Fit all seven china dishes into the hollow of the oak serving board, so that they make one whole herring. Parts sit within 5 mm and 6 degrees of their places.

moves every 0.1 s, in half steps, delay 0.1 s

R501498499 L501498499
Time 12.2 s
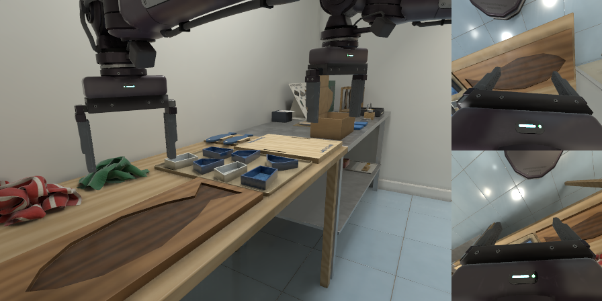C514 R554523389500600500413500451110e628479336 L465534355500600500413500451110e523480286

B502498499
B507494497
B514488494
B521482490
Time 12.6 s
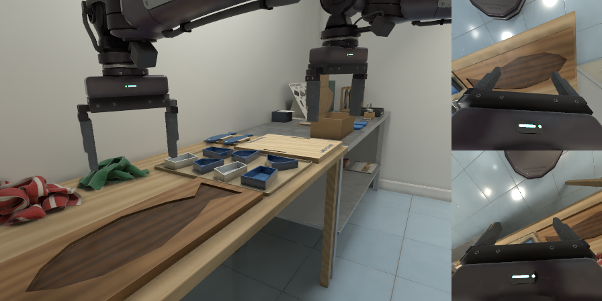C514 R556523392500600500413500451110e628480340 L466534359500600500413500451110e523480291

B528476487
B534471485
B539466483
B543462481
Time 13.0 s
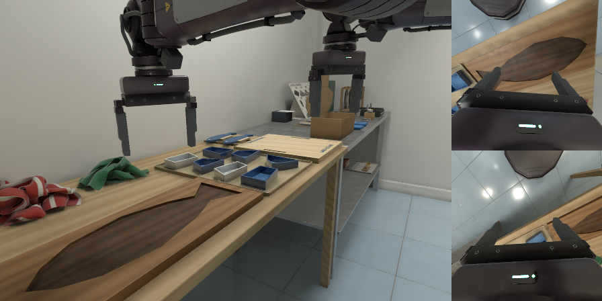C514 R562523409500600500411500455110e632480351 L471534380500600500411500455110e526480305

B546459479
R504500498 B549457477
B551456476
B552455476
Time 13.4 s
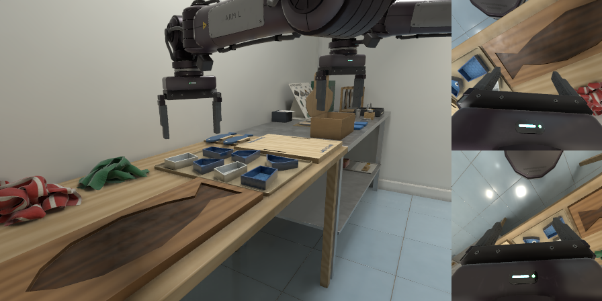C514 R578523441500600500408500462110e644479380 L485534419500600500408500462110e534480343

B551455477
B550456478
B548458478
B545460479
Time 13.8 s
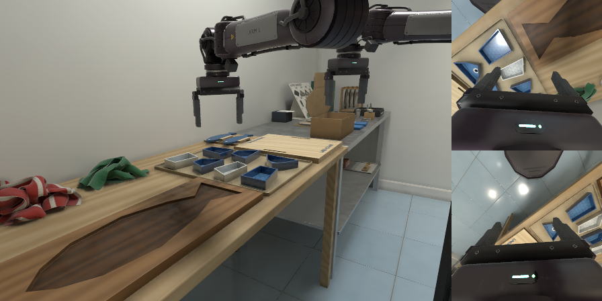C514 R594524470500600500405500468110e656479404 L500534454500600500405500468110e544480375

B541464481
B536469484
B531473486
B525478488
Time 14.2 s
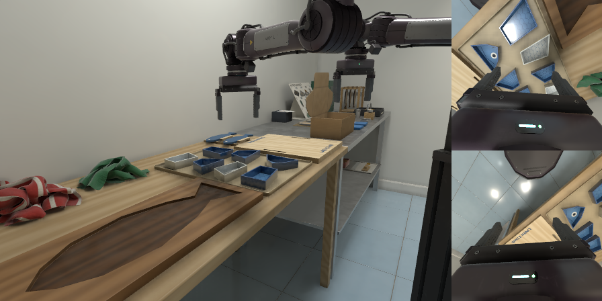C514 R608524490500600500404500473110e666479421 L513534479500600500404500473110e552480397

B519484491
B512490495
B505496498
hold
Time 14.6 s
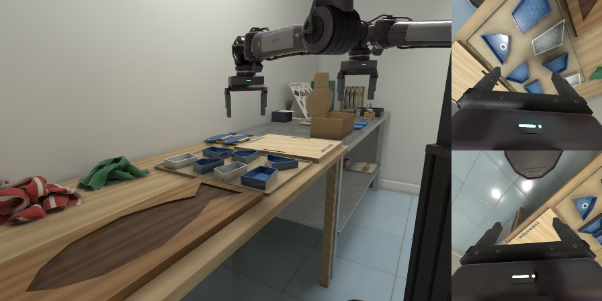C514 R613524497500600500403500475110e670479427 L518534488500600500403500475110e556480405

hold
hold
hold
hold
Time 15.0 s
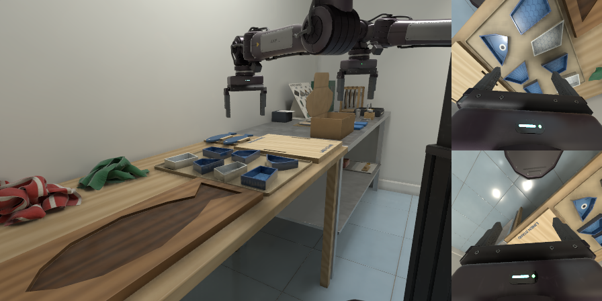C514 R612523496500600500403500475110e669479427 L517534487500600500403500475110e555480405

hold
hold
hold
R508500502500504500500 L512502500500494500460
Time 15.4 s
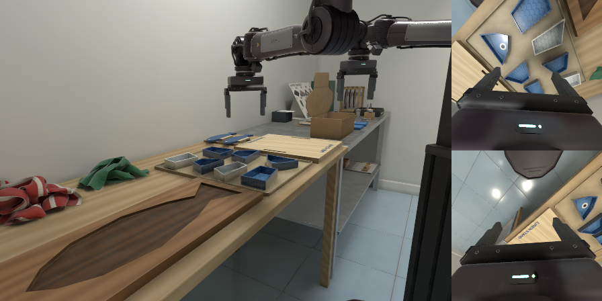C514 R613523497500600500403500475110e670479427 L517534488500600500403500475110e556480406

R517502510500510500500 L526506504500488500460
R532506521500520500500 L548512510500478500460
R549508531500532500500 L567516516502466501460
R569510541502542501500 L588518520502456501460
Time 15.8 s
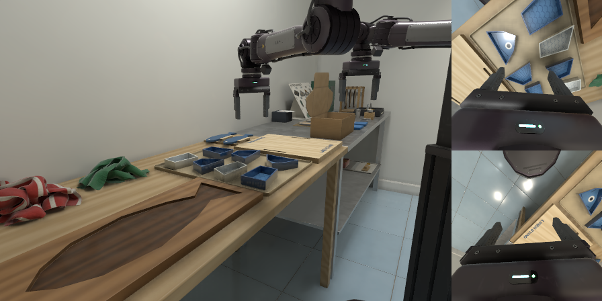C514 R619525501500600499401500490110e669479427 L527537490500600500409500459079e555480404

R583512544502550501500 L600516520500450500460
R592514541500554500500 L594512518500454500460
R592516533500554500500 L576508517500462500462
R580514526501546498500 L551504512501472498500
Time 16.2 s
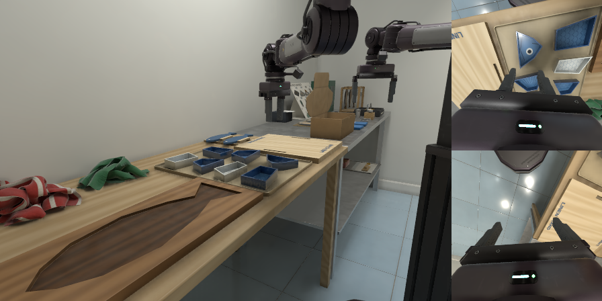C514 R638528510499600500404500529110e668479425 L546540495499600500428499431032e554480405

R562508518501534498500 L531500507501484498500
R543504509501524498500 L515498502
R526502504500514500500 L505498499500498500500
R512500500500506500500
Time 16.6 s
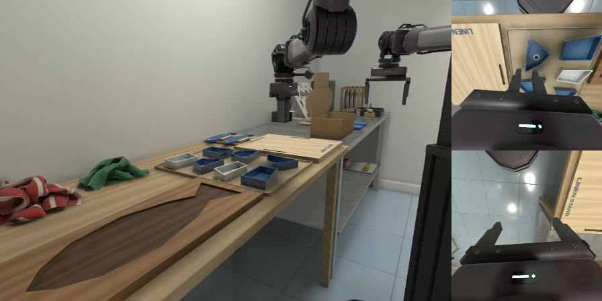C514 R649530513500600500412500547110e668479425 L551540496500600500433500425022e555480406

hold
hold
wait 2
R500498496 L499498497
hold
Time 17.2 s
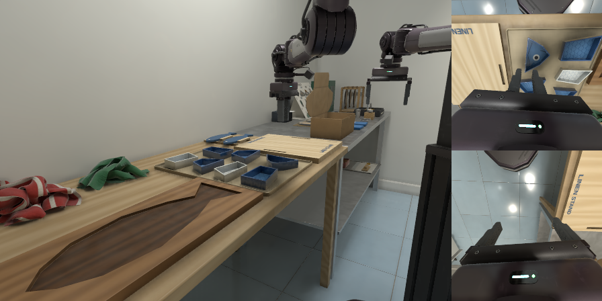C514 R649530514500600500412500548110e668479425 L551540496500600500433500425022e555480406

hold
R499498497
hold
L499500497
R499506497e499508502 L499506497e502508501
R499520497e499522502 L501520498e502522501
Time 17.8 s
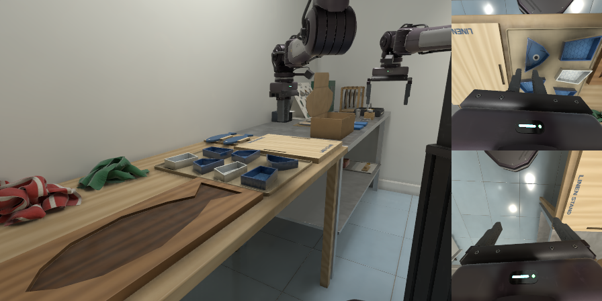C514 R649530513500600500412500548110e668479425 L550540496500600500433500425022e555480406

R501536498e499536502 L501534498e501536503
R500548500e499542502 L501546498e502542504
R500548500e499542502 L501550498e502542504
R500544500e499540502 L499546497e502540504
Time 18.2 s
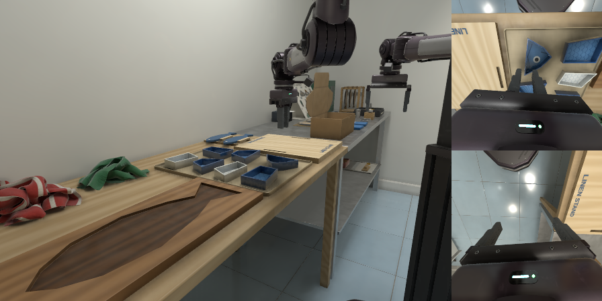C514 R649539513500600500412500548110e668488425 L551549496500600500433500425022e555489406

R499540497e499540502 L499540497e501540503
R499536497e502540501 L501536498e501540503
R499536497e502540501 L499536497e501540503
R501536498e501540503 L499536497e501540503
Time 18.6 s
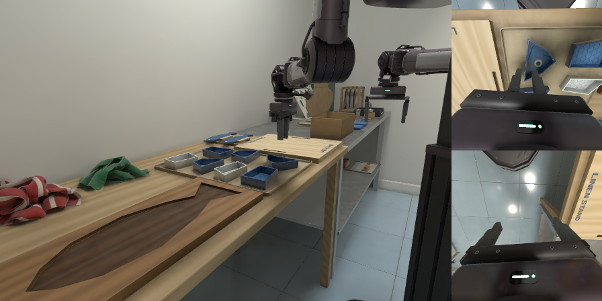C514 R649547513500600500412500548110e668495425 L550557495500600500434500425022e555496406

R501538498e499540502 L501538498e501540503
R500536500e501540503 L501536498e499540502
R499526497e502540504 L498526499e497540501
R499510497e503524502 L499512497e499524502
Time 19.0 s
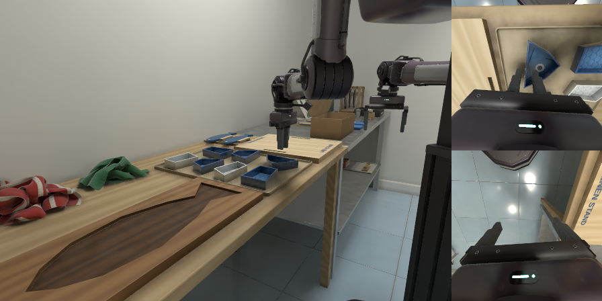C514 R649556513500600500412500548110e668506425 L551566495500600500433500425022e555507405

Re501506503
L501498498
hold
hold
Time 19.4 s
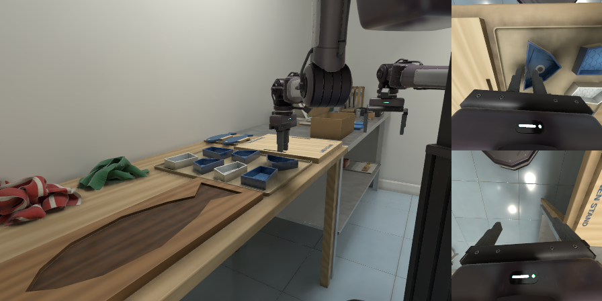C514 R649557513500600500412500548110e668507425 L551567495500600500433500425022e555507405

L500510500
L499524502
L500534500
L502538501500502500500
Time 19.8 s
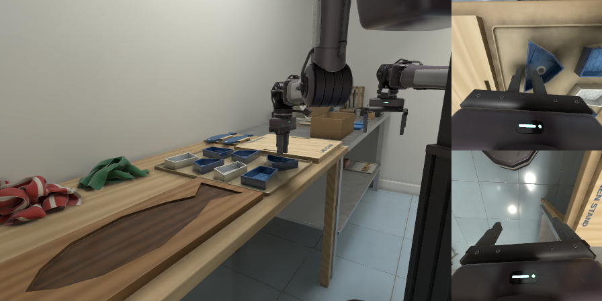C514 R649557513500600500412500548110e668507425 L550572496500600500433500425022e556507406

L503532499
L501522498
L499510497
hold
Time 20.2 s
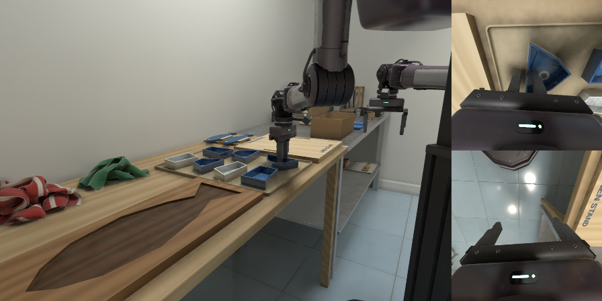C514 R649557513500600500412500548110e668507425 L551577496500600500433500426022e557507407

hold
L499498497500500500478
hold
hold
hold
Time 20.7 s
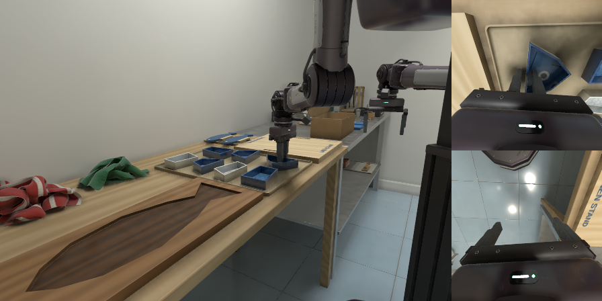C514 R649557513500600500412500548110e668507425 L551577496500600500433500426006e557507407

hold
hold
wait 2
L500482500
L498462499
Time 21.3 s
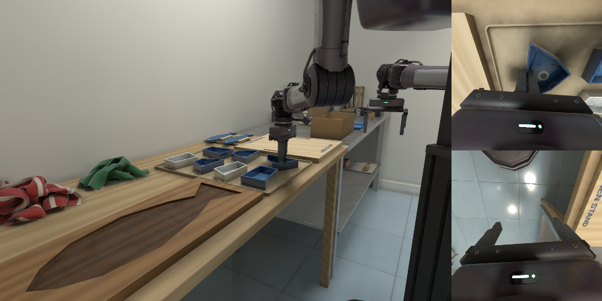C514 R649557513500600500412500548110e668507425 L551577496500600500433500426003e557507407

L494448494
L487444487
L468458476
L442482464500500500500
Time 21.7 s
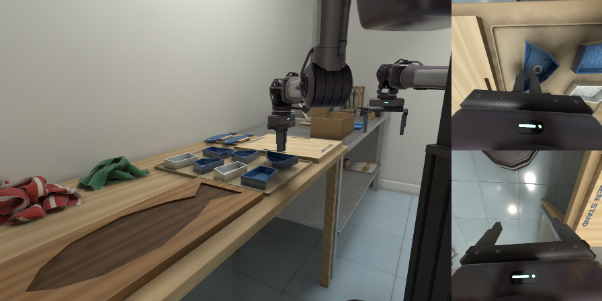C514 R649557513500600500412500548110e668507425 L547565494500600500433500426000e554507404

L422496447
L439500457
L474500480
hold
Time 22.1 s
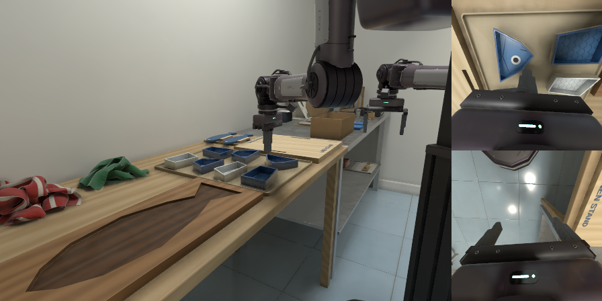C514 R649557513500600500412500548110e668507425 L535565486500600500433500426000e556507398

hold
L508502502500500500522
L518504508
L534506520500498500500
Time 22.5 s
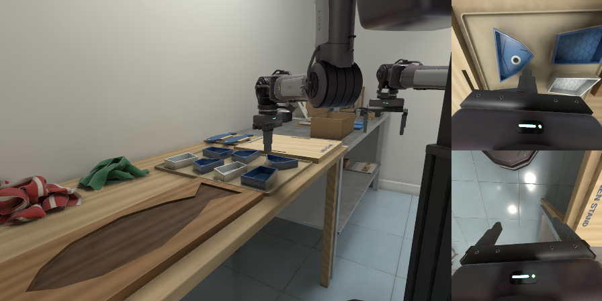C514 R649557513500600500412500548110e668507425 L537565487500600500433500426003e556507399

L546508532
L551508535
L551506532500498500500
L540502523
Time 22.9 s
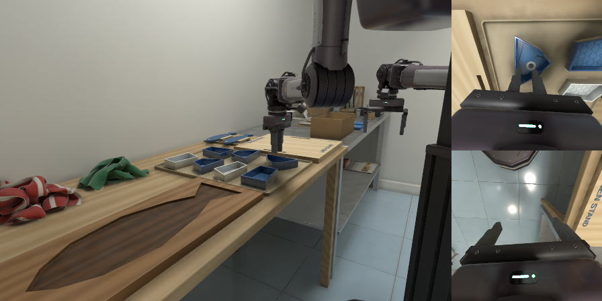C514 R649557513500600500412500548110e668507425 L548567494500600499434500425022e555507405

L524500514
L510498506
hold
hold
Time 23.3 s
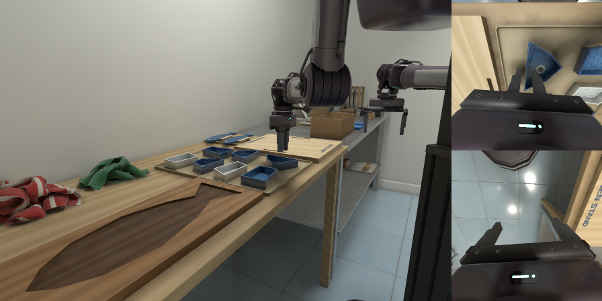C514 R649557513500600500412500548110e668507425 L551567496500600500434500425022e555507407

L501510498502500501500
L501524498
L499534497
L498536499
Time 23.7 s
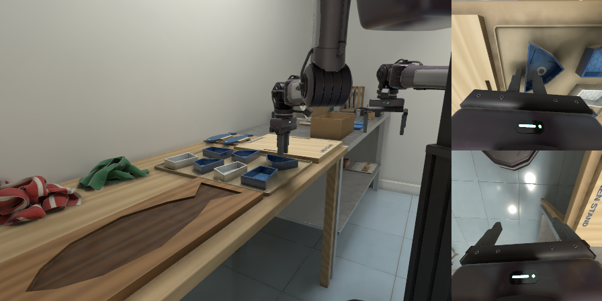C514 R649557513500600500412500548110e668507425 L551572496500600500434500425022e556507407

L501530498
L501520498
hold
hold
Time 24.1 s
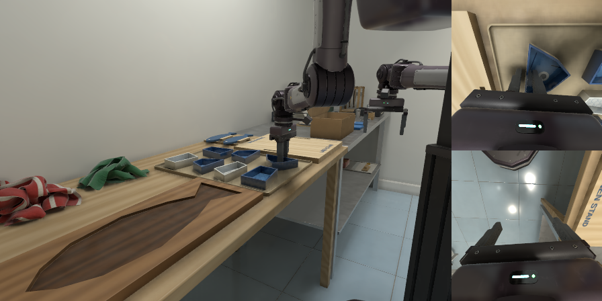C514 R649557513500600500412500548110e668507425 L551577496500600500434500425022e557507407

L501500498500500500478
hold
hold
L498498499
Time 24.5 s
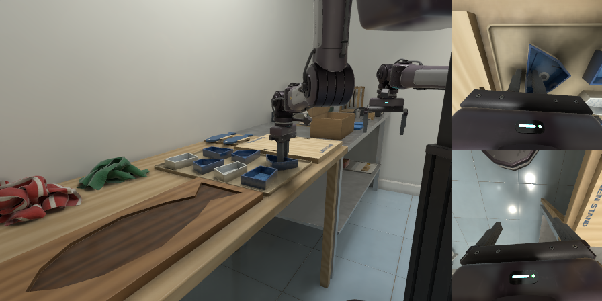C514 R649557513500600500412500548110e668507425 L551577496500600500434500425010e557507408

hold
hold
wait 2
L501480498
L499462497
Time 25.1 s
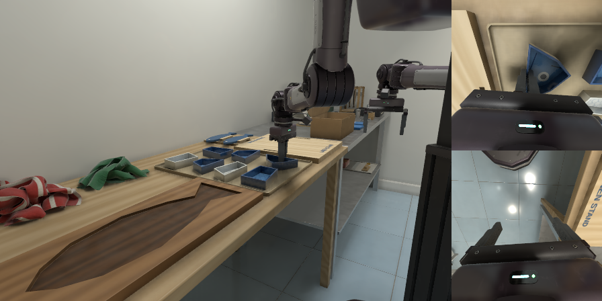C514 R649557513500600500412500548110e668507425 L551577497500600500434500425003e557507408

L494448494
L486442489
L466458475
L443480462
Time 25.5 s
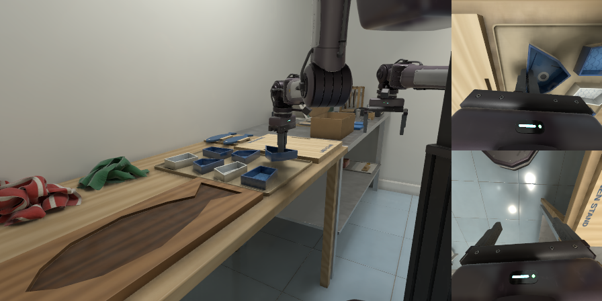C514 R649557513500600500412500548110e668507425 L549567496500600500434500425003e555507406

L422494447
L408498436501500498500
L401500428
L402498426
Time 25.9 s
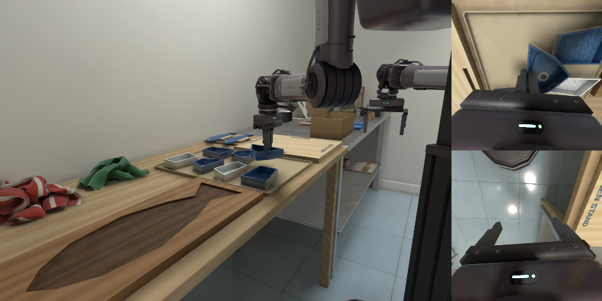C514 R649557513500600500412500548110e668507425 L530565483501600501434501425003e559507396

L403498424
L404500422
L406498419
L407498417
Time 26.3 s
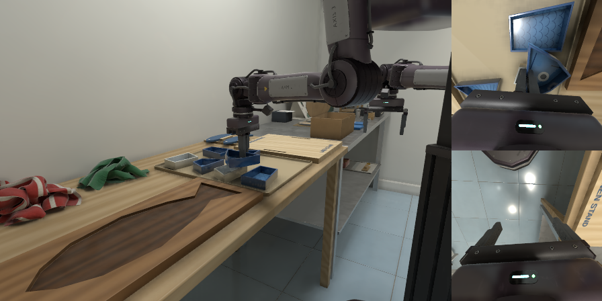C514 R649557513500600500412500548110e668507425 L512565468501600501434501425003e564506394

L411498415
L414498414499502502500
L416500411
L417498409
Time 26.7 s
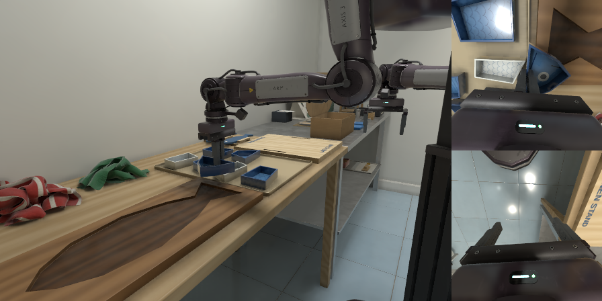C514 R649557513500600500412500548110e668507425 L490565447501600501433501426003e566506401

L419498406
L421496402
L425498400
L429498400
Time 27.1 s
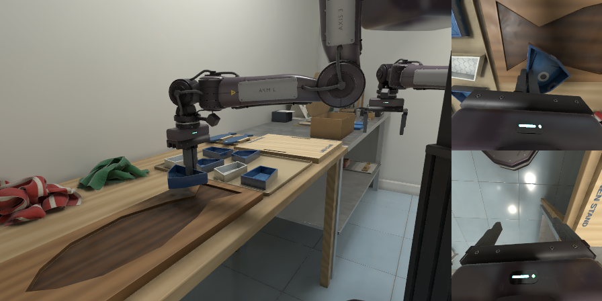C514 R649557513500600500412500548110e668507425 L472565426501600501433501426003e558507406

L433496398
L438496393
L441498391
L445498389
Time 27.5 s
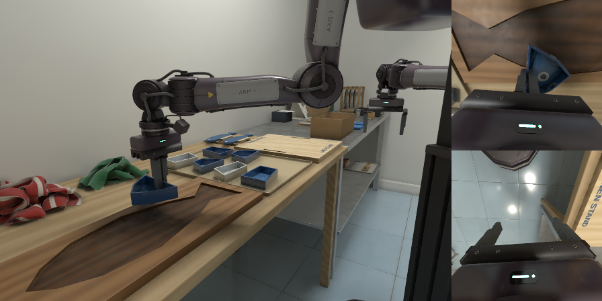C514 R648557513500600500412500548110e668507425 L459565407501600501433501426003e549507406

L448496388
L453496386
L460498383
L464502384
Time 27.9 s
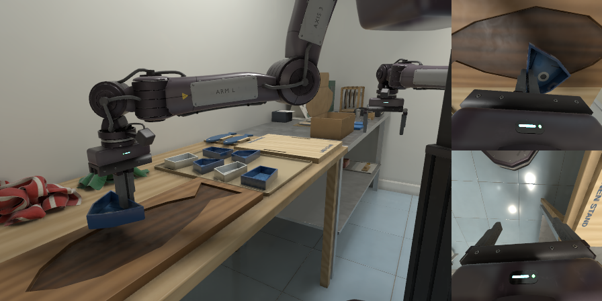C514 R648557513500600500412500548110e668507425 L446566379501600501433501426003e531503398

L470512397
L477520410
L487520436
L495514462
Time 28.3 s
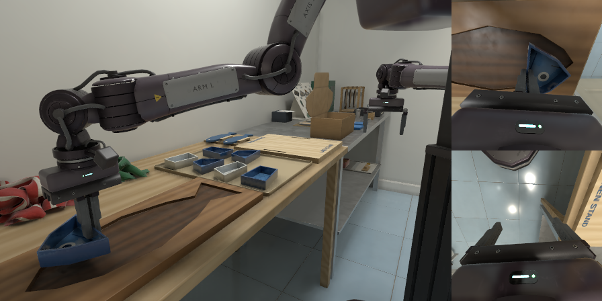C514 R648557513500600500412500548110e668507425 L440569359501600501433501426003e522498390

L500506484
L501500494
hold
hold
